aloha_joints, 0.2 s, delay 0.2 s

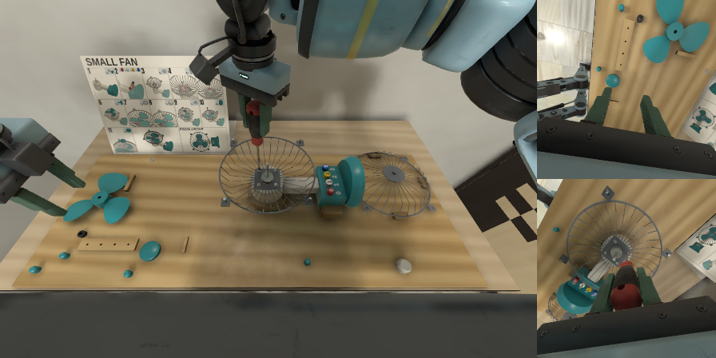R joints 135 6 -91 78 -75 93 106, 517 25 260, -1 1 -100, 57 82 1, 32. L joints 105 77 -57 130 100 -106 -37, 370 353 227, -1 0 -100, 100 -1 -1, 46. Torso joints 364. Base. Head 0 55. Camera 201 0 515, 58 0 -82, 0 -100 0
[1.826, 1.342, -0.987, 2.270, 1.738, -1.858, -0.643, 0.42, 2.362, 0.110, -1.594, 1.355, -1.304, 1.623, 1.855, 0.30, 0.364, 0.000, 0.000, 0.000, 0.001, 0.954]

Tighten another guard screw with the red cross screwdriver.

[1.826, 1.342, -0.988, 2.270, 1.737, -1.858, -0.643, 0.42, 2.314, 0.108, -1.527, 1.350, -1.366, 1.681, 0.923, 0.00, 0.364, 0.000, 0.000, 0.000, 0.001, 0.954]
